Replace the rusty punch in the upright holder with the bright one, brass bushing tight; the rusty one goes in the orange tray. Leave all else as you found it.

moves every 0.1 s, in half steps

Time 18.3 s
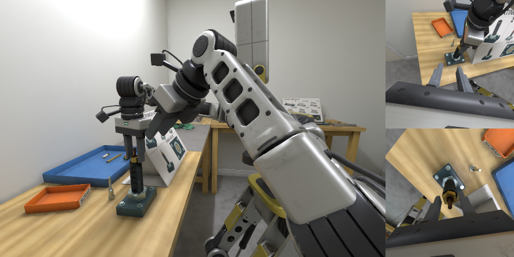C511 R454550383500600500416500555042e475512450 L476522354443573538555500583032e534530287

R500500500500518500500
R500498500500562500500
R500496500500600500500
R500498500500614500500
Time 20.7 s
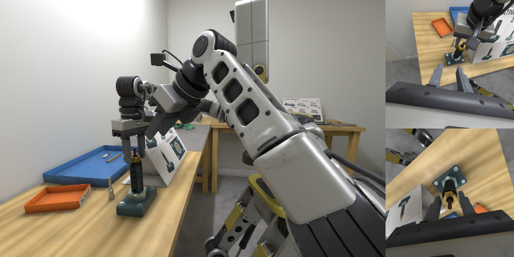C511 R454550383500600500440500420042e476504451 L476522354443573538555500583032e534530287

R500500500500598500460
R500500500500554500460
R500500500500516500469
hold
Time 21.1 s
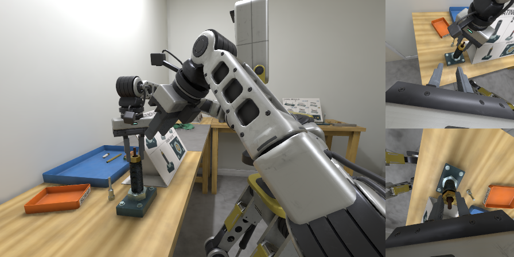C511 R454550383500600500411500455028e477503451 L476522354443573538555500583032e534530287

hold
hold
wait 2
R500500500500452500500
R500500500500404500500
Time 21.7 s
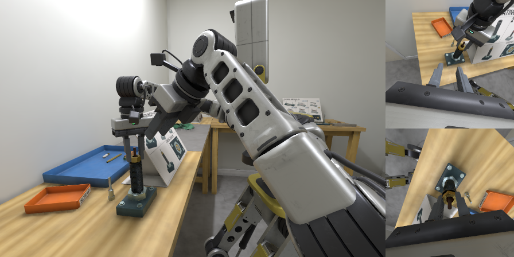C511 R454550383500600500424500435028e477504451 L476522354443573538555500583032e534530287

R500500500500386500500
R500500500500384500500
R500500500500382500500
R500500500500382500500
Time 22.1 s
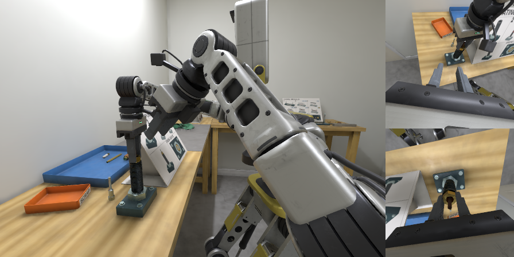C511 R454550383500600500502500400028e476506451 L476522354443573538555500583032e534530287

R500498500500384500500
R500498500500384500500
R500498500500384500500
R500498500500384500500
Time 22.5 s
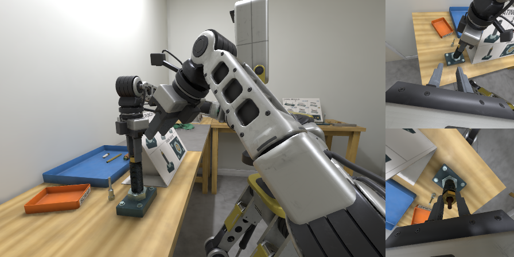C511 R454550383500600500577500437028e476507451 L476522354443573538555500583032e534530287

R500498500500384500500
R500498500500384500500
R500498500500384500500
R500498500500382500500
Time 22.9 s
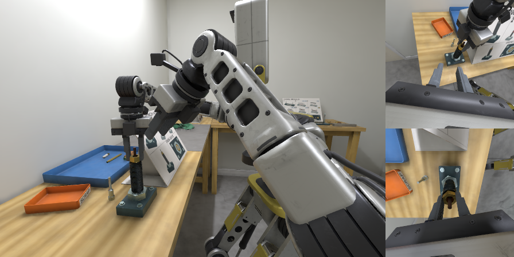C511 R454550383500600500598500518028e476509451 L476522354443573538555500583032e534530287

R500498500500382500500
R500498500500384500500
R500498500500384500500
R500496500500384500500
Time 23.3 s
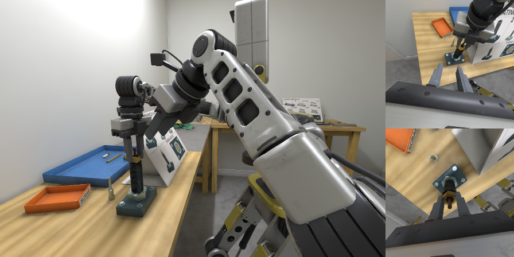C511 R454549383500600500549500587028e475510450 L476522354443573538555500583032e534530287

R500496500500384500500
R500496500500384500500
R500496500500384500500
R500496500500382500500
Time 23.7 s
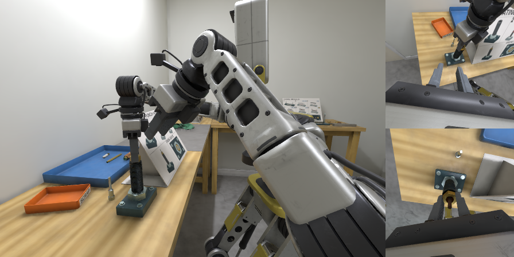C511 R454549383500600500475500597028e475511450 L476522354443573538555500583032e534530287

R500496500500382500500
R500496500500392500500
R500496500500432500500
hold
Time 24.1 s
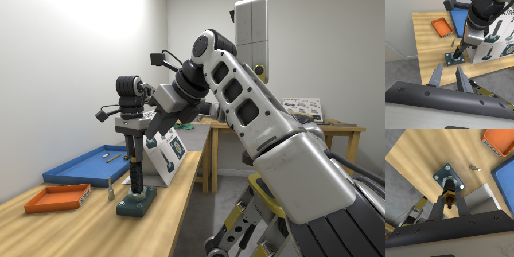C511 R454549383500600500416500555028e475511450 L476522354443573538555500583032e534530287

R500496500500496500500
hold
hold
R500500500
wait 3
R500500500500500500514
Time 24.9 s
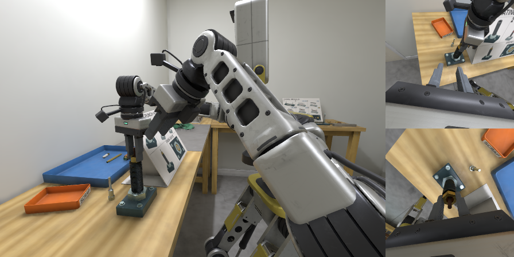C511 R454549383500600500416500554028e475511450 L476522354443573538555500583032e534530287

hold
hold
hold
R500500500500504500500
R500498500500540500500
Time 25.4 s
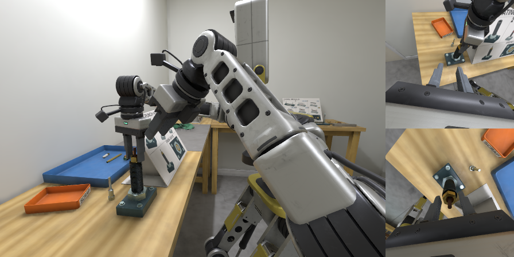C511 R454549383500600500417500555042e475511450 L476522354443573538555500583032e534530287

R500498500500584500500
R500498500500610500500
R500500500500616500500
R500500500500616500500
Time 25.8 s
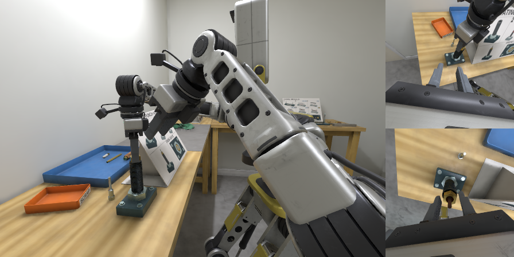C511 R454549383500600500475500597042e475510450 L476522354443573538555500583032e534530287

R500500500500616500500
R500500500500616500500
R500500500498616501500
R500500500498616501500
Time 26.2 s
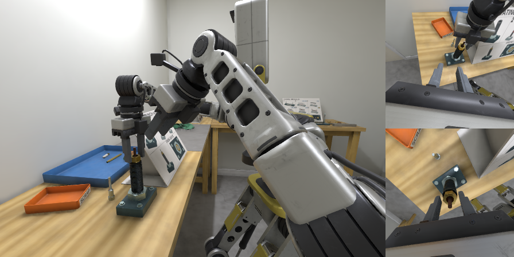C511 R454549383500600500558500581042e475509450 L476522354443573538555500583032e534530287

R501500502500616500500
R500500500499618498500
R500500500500618500500
R500500500500616500500
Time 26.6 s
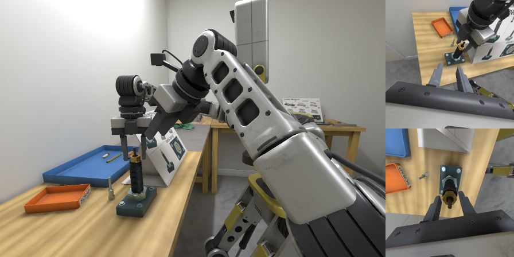C511 R454549383500600500600500507042e476508451 L476522354443573538555500583032e534530287

R502500499500616500500
R500502500500616500500
R500502500500616500500
R500500500500616500500
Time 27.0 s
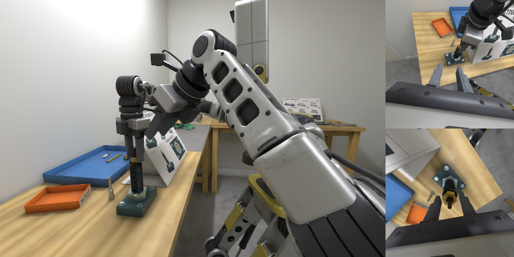C511 R454549383500600500570500428042e476507451 L476522354443573538555500583032e534530287

R500500500500616500500
R500500500500616500500
R500500500500616500500
R500500500500616500500
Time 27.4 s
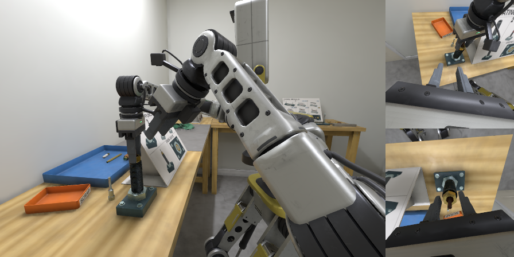C511 R454549383500600500490500400042e476505451 L476522354443573538555500583032e534530287

R500500500500616500500
R500500500500618500500
R500500500500614500460
R500500500500576500460
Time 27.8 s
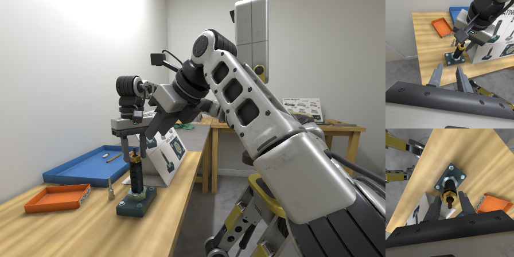C511 R454549383500600500418500443041e477503451 L476522354443573538555500583032e534530287

R500500500500532500460
hold
hold
hold
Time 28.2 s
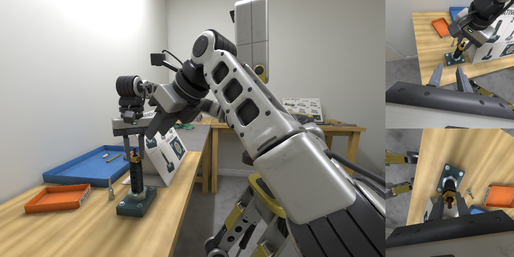C511 R454549383500600500411500455028e477503451 L476522354443573538555500583032e534530287

R500500500500450500500
R500500500500402500500
R500500500500384500500
R500500500500384500500
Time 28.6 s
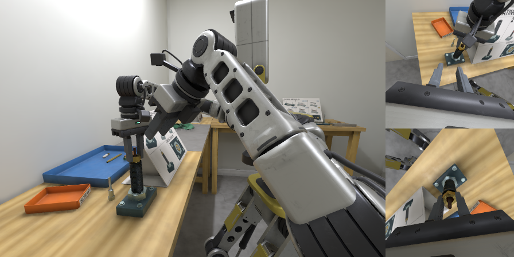C511 R454549383500600500440500420028e477504451 L476522354443573538555500583032e534530287

R500500500500384500500
R500500500500384500500
R500500500500384500500
R500500500500384500500
